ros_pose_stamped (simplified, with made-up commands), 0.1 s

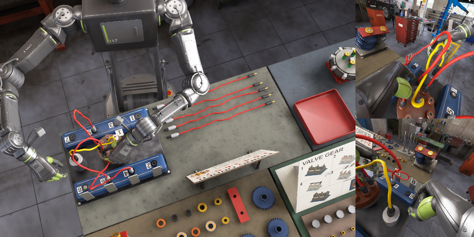R 605 -281 159, -14 34 -93, 91 41 1, 13, tips 15 28 124, 15 67 125, 7 44 74, -10 40 66, -22 39 59. L 552 -116 154, -30 -64 -71, -92 39 4, 0, tips 14 -36 124, 17 -58 125, 7 -45 63, -10 -43 56, -22 -42 51. Base. Camera 998 120 1458, -39 5 -92, 11 99 0
right_pose: {position: {x: 0.6053, y: -0.2813, z: 0.1592}, orientation: {x: -0.531, y: -0.826, z: -0.106, w: 0.156}}
right_gripper: {position: 0.0126}
right_thumb: {thumb_x: 0.0152, thumb_y: 0.0277, thumb_z: 0.1240}
right_index: {index_x: 0.0154, index_y: 0.0666, index_z: 0.1250}
right_middle: {middle_x: 0.0065, middle_y: 0.0439, middle_z: 0.0741}
right_ring: {ring_x: -0.0098, ring_y: 0.0399, ring_z: 0.0660}
right_little: {little_x: -0.0217, little_y: 0.0395, little_z: 0.0594}
left_pose: {position: {x: 0.5520, y: -0.1161, z: 0.1544}, orientation: {x: 0.518, y: -0.765, z: 0.195, w: 0.330}}
left_gripper: {position: 0.0003}
left_thumb: {thumb_x: 0.0137, thumb_y: -0.0362, thumb_z: 0.1244}
left_index: {index_x: 0.0166, index_y: -0.0582, index_z: 0.1254}
left_middle: {middle_x: 0.0067, middle_y: -0.0447, middle_z: 0.0628}
left_ring: {ring_x: -0.0100, ring_y: -0.0430, ring_z: 0.0557}
left_little: {little_x: -0.0216, little_y: -0.0416, little_z: 0.0508}
base: {forward: 0.0000, left: 0.0000, turn_left: 0.000}

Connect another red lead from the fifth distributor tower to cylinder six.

right_pose: {position: {x: 0.6073, y: -0.2829, z: 0.1577}, orientation: {x: -0.531, y: -0.826, z: -0.107, w: 0.157}}
right_gripper: {position: 0.0123}
right_thumb: {thumb_x: 0.0151, thumb_y: 0.0274, thumb_z: 0.1240}
right_index: {index_x: 0.0149, index_y: 0.0667, index_z: 0.1253}
right_middle: {middle_x: 0.0064, middle_y: 0.0439, middle_z: 0.0742}
right_ring: {ring_x: -0.0099, ring_y: 0.0398, ring_z: 0.0660}
right_little: {little_x: -0.0213, little_y: 0.0396, little_z: 0.0586}
left_pose: {position: {x: 0.5508, y: -0.1113, z: 0.1358}, orientation: {x: 0.524, y: -0.764, z: 0.185, w: 0.329}}
left_gripper: {position: 0.0000}
left_thumb: {thumb_x: 0.0198, thumb_y: -0.0734, thumb_z: 0.1051}
left_index: {index_x: 0.0236, index_y: -0.0229, index_z: 0.1048}
left_middle: {middle_x: 0.0066, middle_y: -0.0443, middle_z: 0.0632}
left_ring: {ring_x: -0.0099, ring_y: -0.0426, ring_z: 0.0556}
left_little: {little_x: -0.0209, little_y: -0.0409, little_z: 0.0513}
base: {forward: 0.0000, left: -0.0001, turn_left: 0.000}
